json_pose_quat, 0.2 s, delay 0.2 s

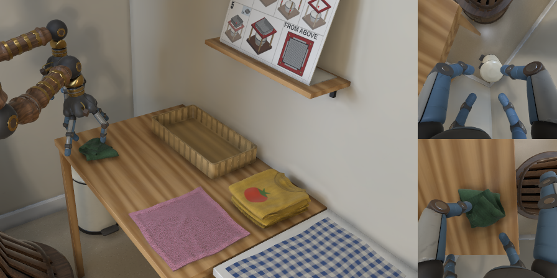R 438 58 65, 12 -13 -98, -66 73 -18, 97, tips 0 -61 180, 138 0 164, 0 56 180, -140 0 163. L 439 379 104, 0 0 -100, -99 13 0, 87, tips 0 53 179, 53 0 179, 0 -53 179, -53 0 179. Base. Camera 44 -1465 998, 45 73 -52, 87 -50 5
{"right": {"position": [0.438, 0.058, 0.065], "rotation": [0.032, -0.358, 0.930, -0.082], "gripper": 0.097, "thumb": [0.000, -0.061, 0.180], "index": [0.138, 0.000, 0.164], "middle": [0.000, 0.056, 0.180], "ring": [-0.140, 0.000, 0.163]}, "left": {"position": [0.439, 0.379, 0.104], "rotation": [0.000, 0.659, -0.752, 0.002], "gripper": 0.087, "thumb": [0.000, 0.053, 0.179], "index": [0.053, 0.000, 0.179], "middle": [0.000, -0.053, 0.179], "ring": [-0.053, 0.000, 0.179]}, "base": [0.000, 0.000, 0.000]}

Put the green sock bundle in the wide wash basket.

{"right": {"position": [0.444, 0.037, 0.097], "rotation": [0.030, -0.325, 0.942, -0.078], "gripper": 0.121, "thumb": [0.000, -0.070, 0.179], "index": [0.146, 0.000, 0.157], "middle": [0.000, 0.071, 0.179], "ring": [-0.146, 0.000, 0.157]}, "left": {"position": [0.439, 0.350, 0.104], "rotation": [0.002, 0.661, -0.750, 0.010], "thumb": [0.000, 0.054, 0.178]}}
